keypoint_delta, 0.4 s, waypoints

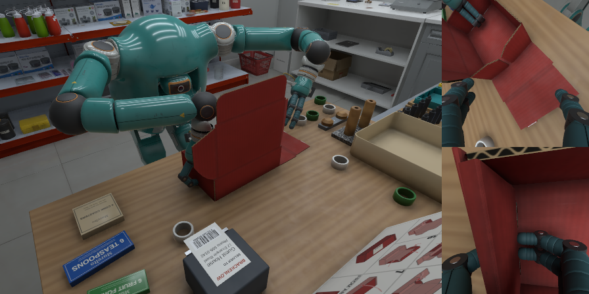R -71 533 576, -11 99 -10, 80 15 58, 5, tips 0 -12 128, 12 10 128, -12 10 129. L 201 448 775, -41 82 -39, 4 45 89, 125, tips 0 71 146, 12 -71 147, -12 -71 147. Base. Camera 1335, -1 58 82, 100 2 0

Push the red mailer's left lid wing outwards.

R501513500500500502492499496t500509496i500495499m500494497 L509493506587513451463496525t500496499i500506499m500505499 B500500500
